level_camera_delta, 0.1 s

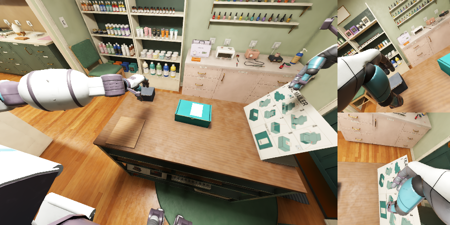R 581 302 431, -32 91 -25, 64 40 65, 45, tips 21 26 153, 30 91 155, 6 91 155. L -157 440 559, 10 94 33, -24 35 -91, 80, tips 21 -8 153, 30 -108 154, 6 -108 154. Base. Head 14 49. Camera 661, 0 75 66, 100 0 0

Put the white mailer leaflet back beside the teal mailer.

R552517485497539503501t500500500m500499501 L500500500500500500501t500500500i500501500m500501500 B500500500 E499499
